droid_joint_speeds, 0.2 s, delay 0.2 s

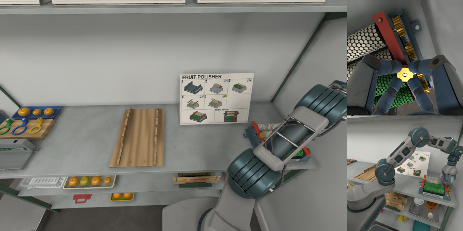R joints 35 23 40 74 0 66 101, 440 -502 92, 0 0 -100, -94 -35 0, 21, tips 0 -21 156, 21 0 156, 0 19 156, -20 0 156. Torso joints 587. Base. Camera 19 158 719, 68 -4 -73, -5 -100 0

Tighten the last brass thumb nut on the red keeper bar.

[0.13, -0.17, -0.03, 0.05, -0.02, -0.02, -1.22, 0.80, 0.000, -0.026, 0.002, 0.027, 0.000, 0.002, 0.000, 0.034, 0.003, -0.034, 0.000, 0.003, 0.000, 0.000, 0.000, 0.00]
